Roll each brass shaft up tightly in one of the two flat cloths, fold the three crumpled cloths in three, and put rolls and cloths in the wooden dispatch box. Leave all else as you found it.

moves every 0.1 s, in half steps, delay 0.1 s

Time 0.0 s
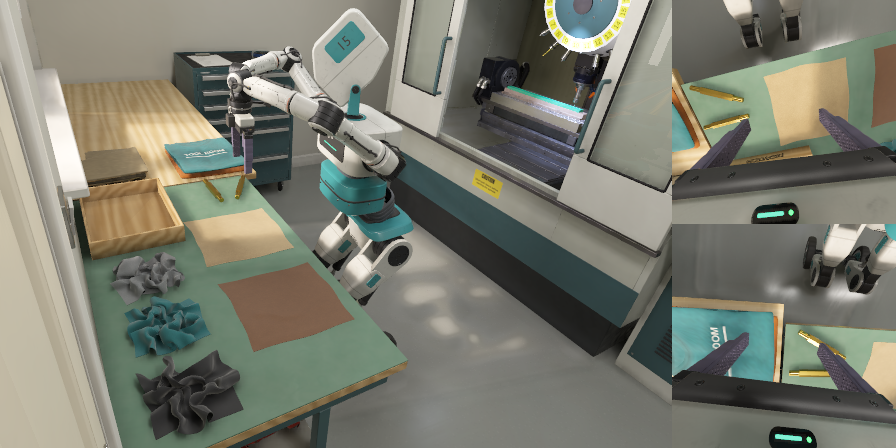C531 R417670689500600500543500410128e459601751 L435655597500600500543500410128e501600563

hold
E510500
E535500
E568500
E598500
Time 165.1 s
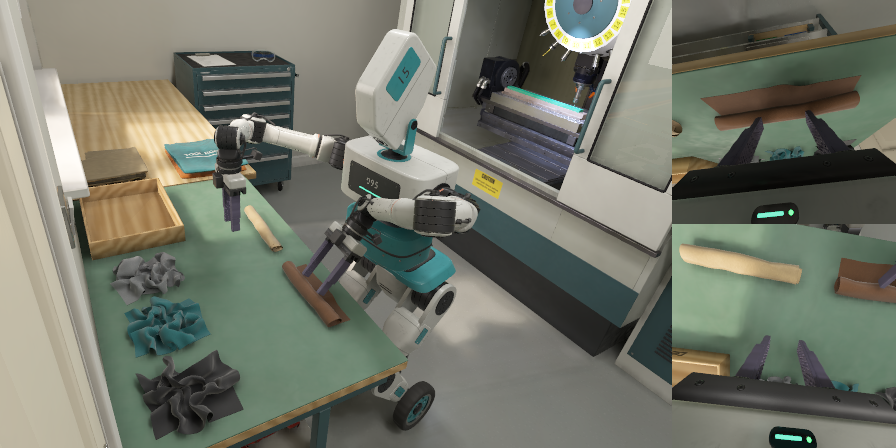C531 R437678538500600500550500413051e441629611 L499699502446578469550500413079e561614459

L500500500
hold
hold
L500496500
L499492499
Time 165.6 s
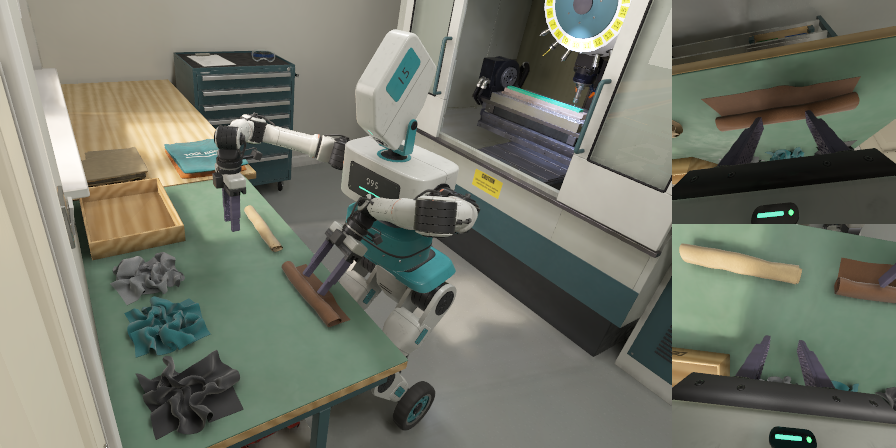C531 R437678538500600500550500413051e441630611 L499700502446579470550500413079e561614459

L490492493497500503500
L480494487496500507500
L468502481495500509500
L459512476493500510500
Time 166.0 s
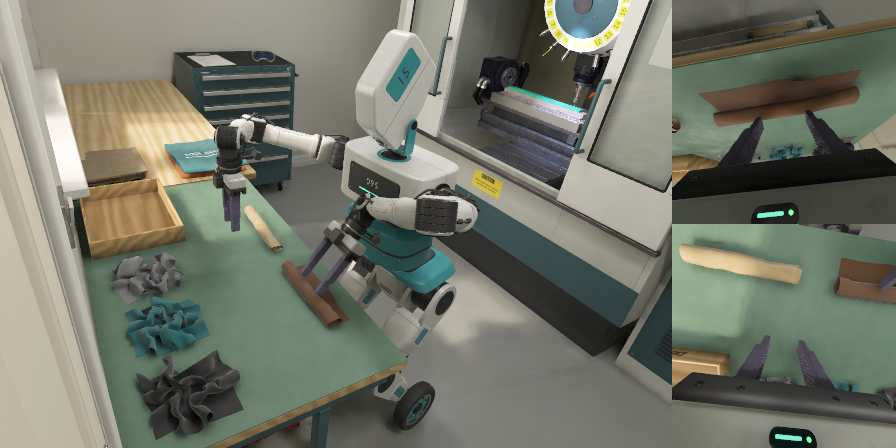C531 R437678538500600500550500413051e441630611 L497698500444577468550500413079e561614459

L458520478496500507500
L464524480e489516498
L475526485e490514499
L487524493e490516499
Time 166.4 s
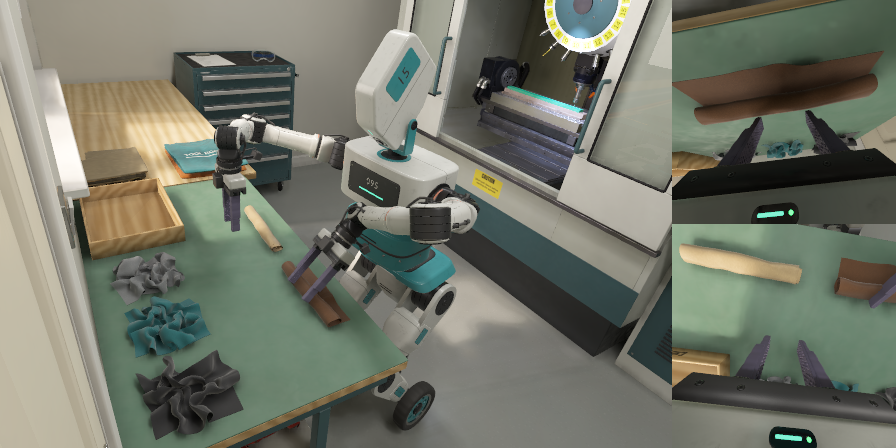C531 R437678538500600500550500413051e441629611 L488702495441573466550500413079e559618459

L501516501
L512504508
L517496511
L522492512
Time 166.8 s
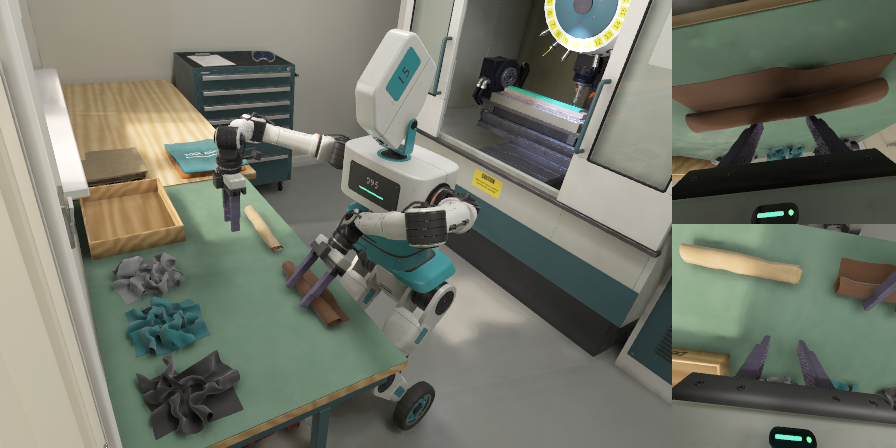C531 R437678538500600500550500413051e441629611 L488705495441573466550500413079e557621458

L522490512
L522488512
L525490512
L523490513e500486506
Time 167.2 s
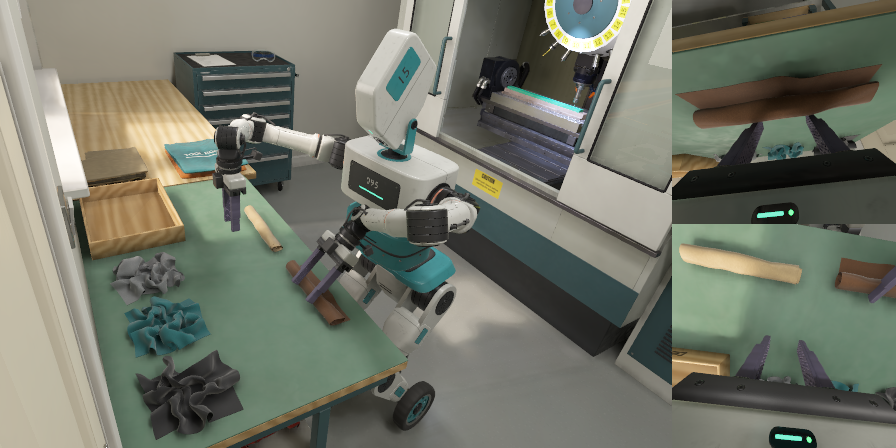C531 R437678538500600500550500413051e441629611 L492703498441573466550500413079e558619459

L522490512
L522490512
L522492512501500496500
L522494515505500491500
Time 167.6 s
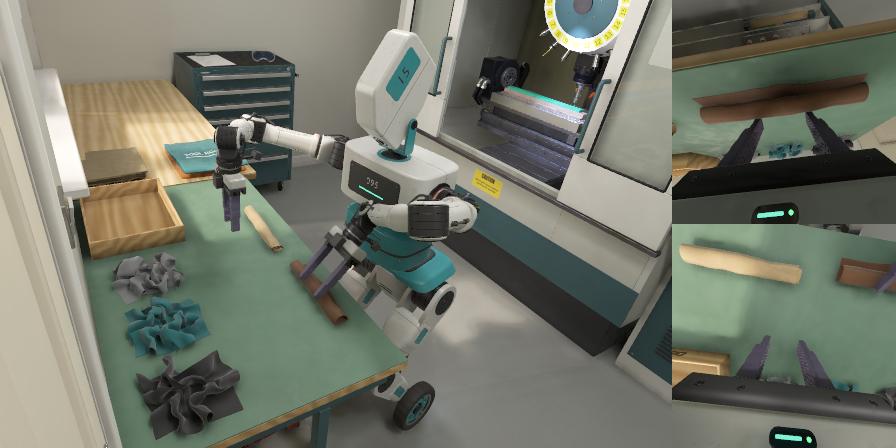C531 R437678538500600500550500413051e441629611 L498701500441573466550500413079e558617459

L523496513507500487500
L522498512508500486500
L520500511509498487500
L517502511508500488500
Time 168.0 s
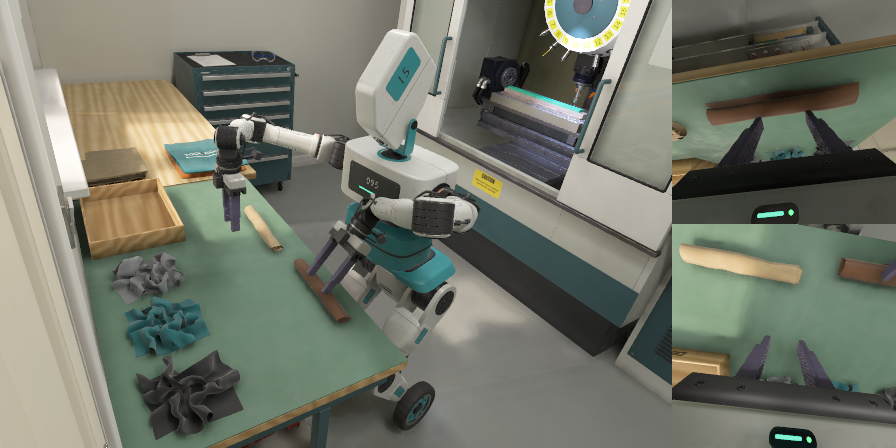C531 R437678538500600500550500413051e441629611 L503699503447579470550500413079e560615459

L512502508504500493500
L506502505501500496500
hold
L500500500501500499500
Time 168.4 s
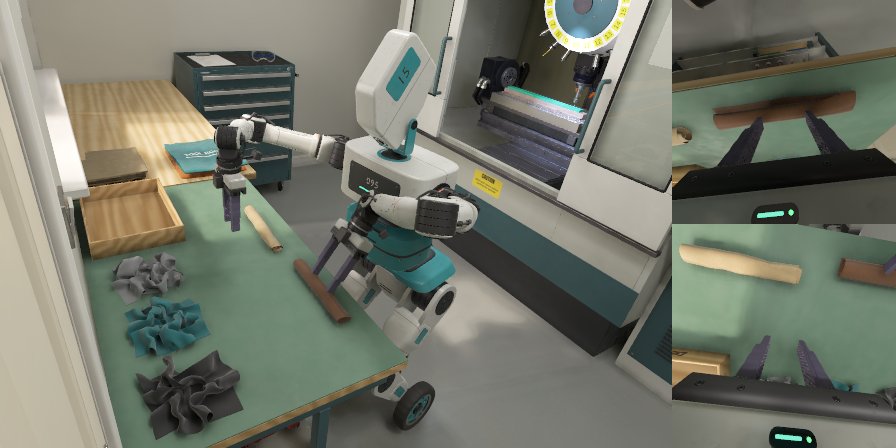C531 R437678538500600500550500413051e441629611 L506700505452584472550500413079e561615459

hold
hold
L500496500e503490503
L500492500
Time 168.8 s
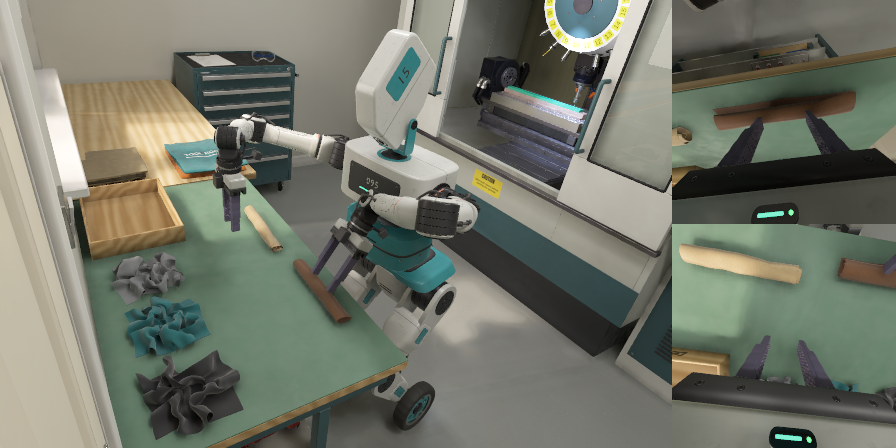C531 R437678538500600500550500413051e441629611 L505700505453584473550500413079e562615458

L500486500
L497476494501502496497
R500502489500510500500 L488464483501508490500
R501504479499524501500 L481456474499516486500
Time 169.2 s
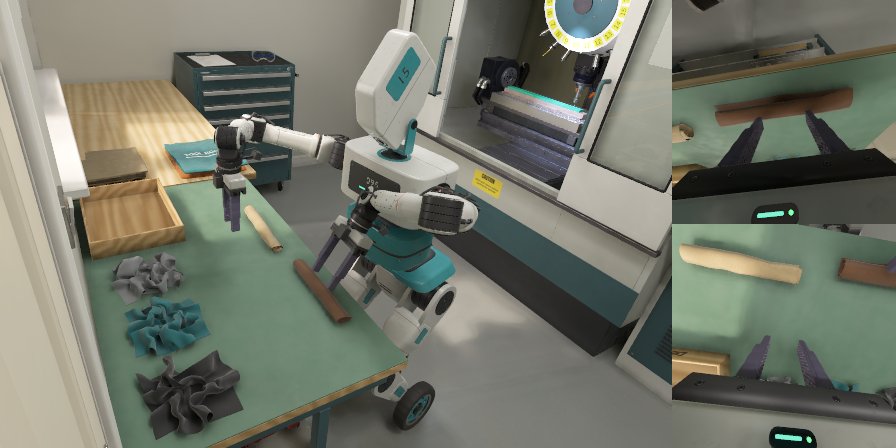C531 R437678538500600500550500413051e441629611 L505697505454585474549500413079e564612458

R500506473499530501500 L476462467498524485497
R502508472497532500500 L473470464497526483495
R503508470499534499500 L473478464497528483500
R502508469499534499500 L476484464497528486500
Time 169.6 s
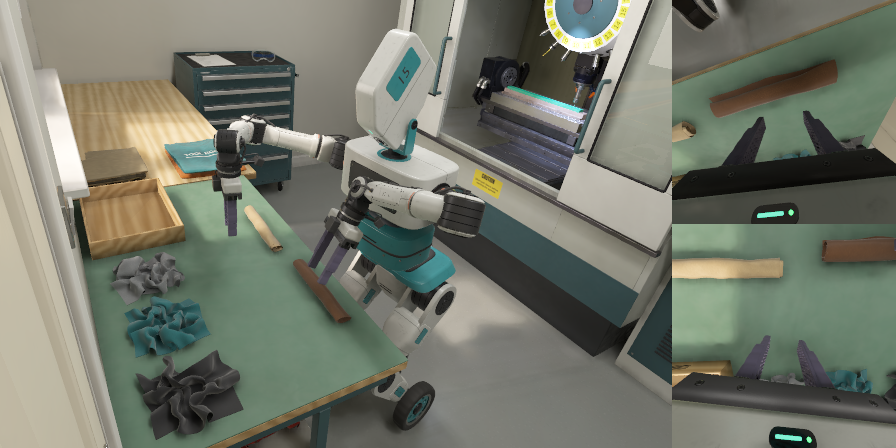C531 R437679532499600499530499405051e441629607 L500688498461590480534494406071e573611455

R503506467497534500500 L477492463495528487500
R503506470497534500500 L477496463495530487496
R505508472497532500500 L479498461497532486500e501510496
R506508470497532500503 L480500463498532487500e500508497
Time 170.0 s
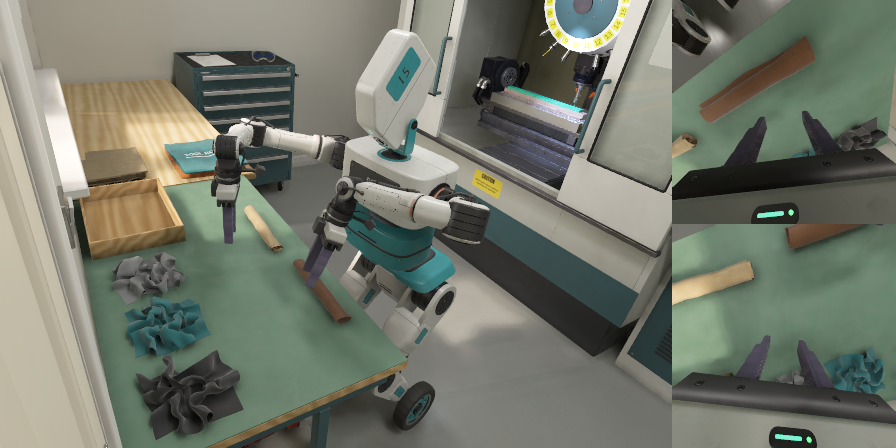C531 R438681526500600498504498400051e442629601 L495686490467593485512489401067e576613453

R507506469497534500500 L480500463497532489500
R506506467497534500500 L480500463495532490496
R506508467497532500500 L480500465498532490500
R507508469499532499500 L482500464498532490500
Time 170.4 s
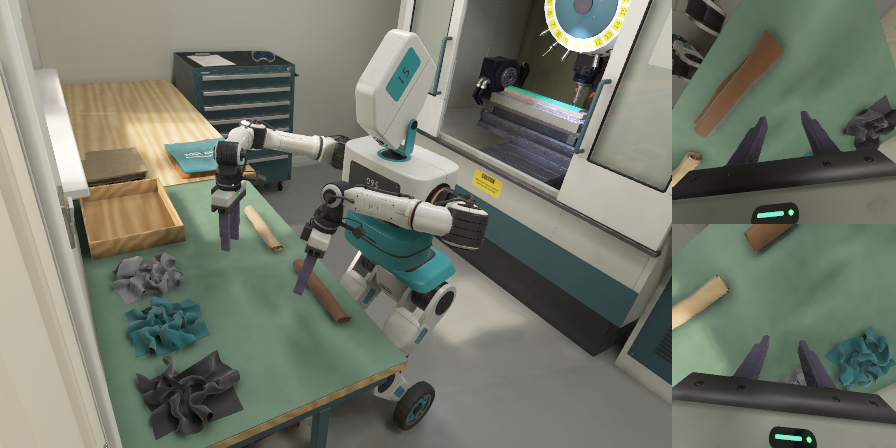C531 R439683519499600496478496403054e443629595 L491686481473596491486487402063e575616452

R509508470499532499500 L483500462497532492500
R509508470496530499500 L482500464497532492496
R509508470496530499500 L483500465498532493500
R507508469497530500500 L485500467498532493500
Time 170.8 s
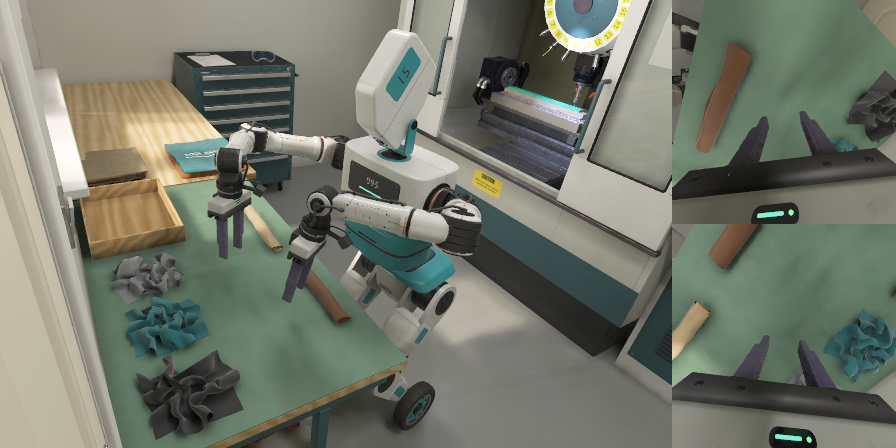C531 R441684512498600495455495411054e444630589 L487686473479598496461488409059e572620452

R510508468497530500500e510494474 L484500464498534493500
R510508468497530497500 L486500465500534494497
R510508468497530497500 L487500467498532496500
R512508470497528500500 L487500467498532496500e483504506
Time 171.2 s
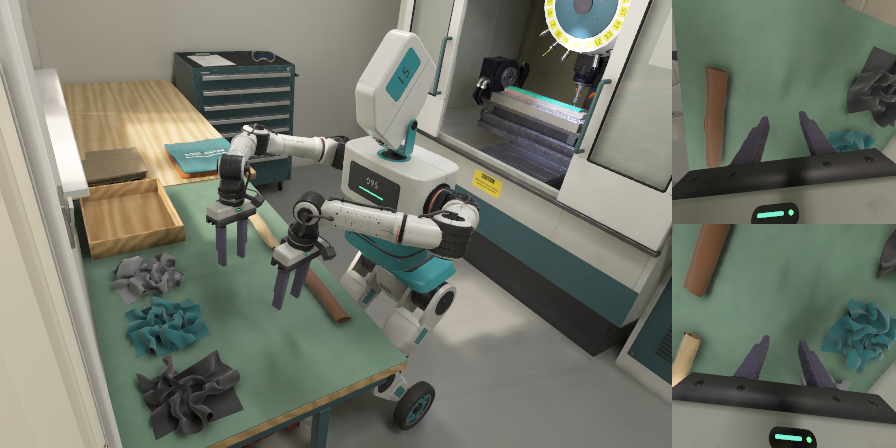C531 R443686505498600493435494424054e447629584 L483686466484599502438491422056e568623452

R509506473497526500500 L488500469498530496500e482502508
R509506476497522497500 L491500475499526499500
R506506484499514499500 L495500482499518499500
R505502491499508501500 L497500489499510499500
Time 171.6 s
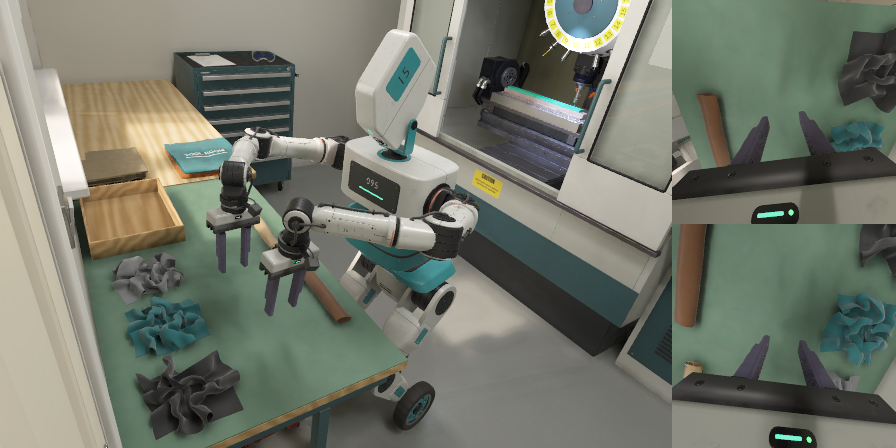C531 R445688498498600492421493439054e449630578 L481686459488599504422493438056e564624454

R501500496 L497498494500504500500
hold
hold
hold
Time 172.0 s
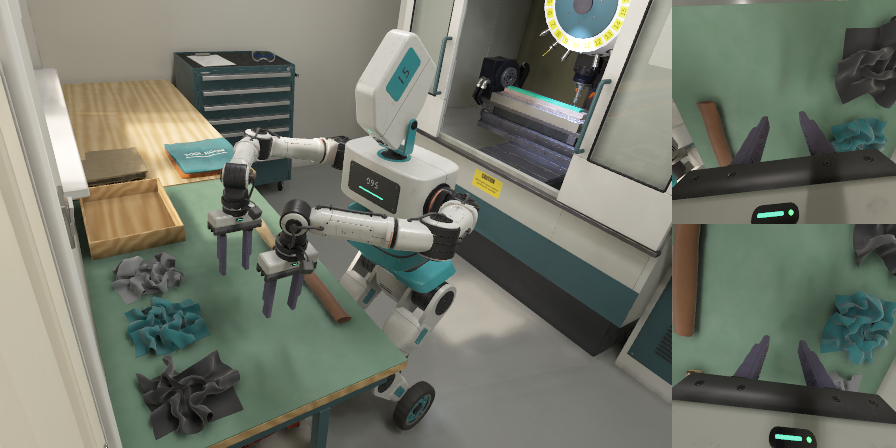C531 R446688497497600492419492442054e449630577 L480686457489599505419494442056e563625454

L500500500 B504500498
B517500491
B533500483
B544499478
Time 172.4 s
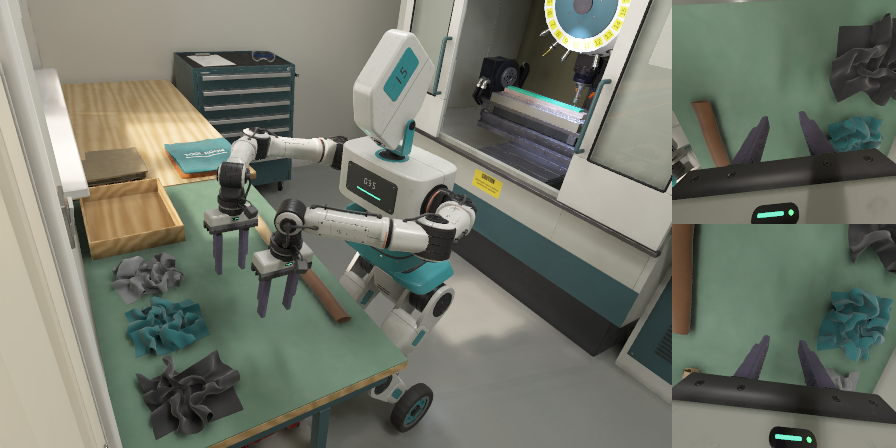C531 R441688496496600491418492444054e447630577 L475685456488599505418493443056e559625452

R497502500 B546499476
B540499479
B527499486
R503498500
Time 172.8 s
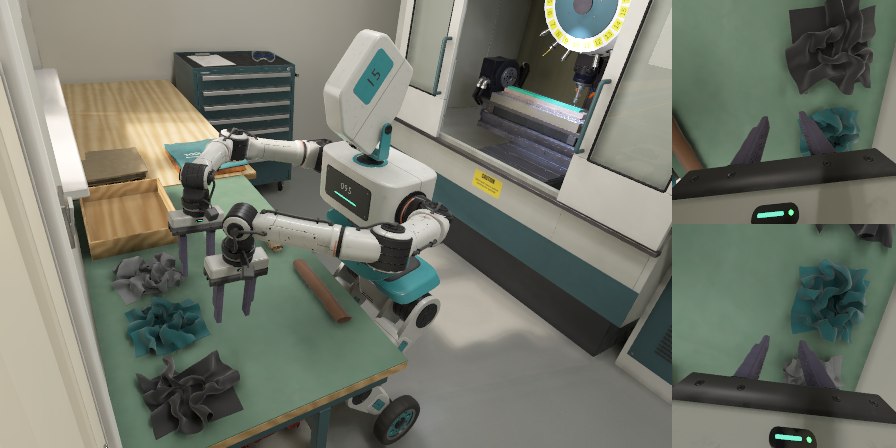C531 R421688493496600492414493449054e433630573 L452686450489599506414494449056e536625441

R503498500500500500500
R504496501
R500500500
hold
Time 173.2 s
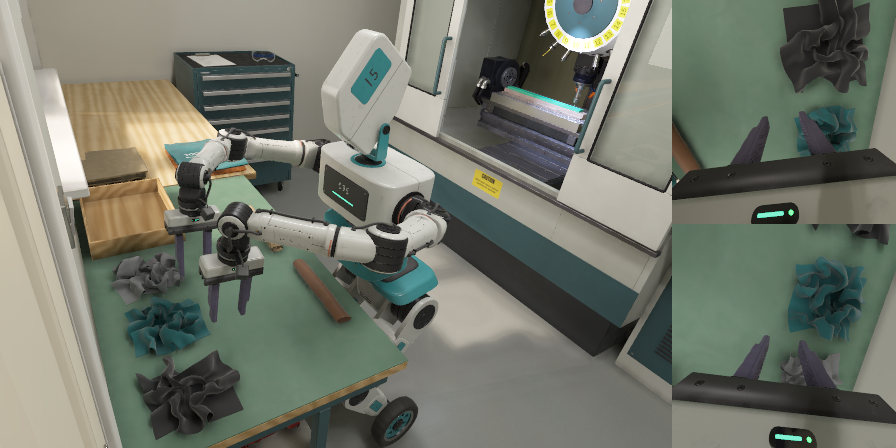C531 R420688493496600492414493450054e431630573 L451686450489599506414493449056e533625440

hold
hold
R498504496500496500500
R495510494503492500497
R494518488504486501500
